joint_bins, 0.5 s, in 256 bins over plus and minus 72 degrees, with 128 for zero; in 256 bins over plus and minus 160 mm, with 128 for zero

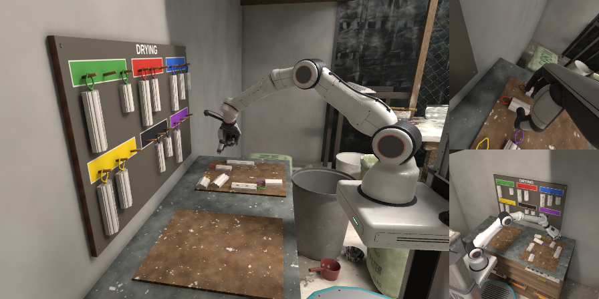R joints 38 51 68 -47 46 75, 662 -535 894, 23 6 -97, -11 -99 -9, 33, tips 22 29 160, 22 104 162, 9 62 105, -14 57 94, -30 55 84. Torso joints 537. Base. Camera 506 857 1382, 9 -94 -32, -100 -9 -1

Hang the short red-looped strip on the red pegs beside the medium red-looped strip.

123 148 106 109 153 120 60 128 128 128 128 128 128 128 128 128 128 128 128 128 128 128 128 128 128 128
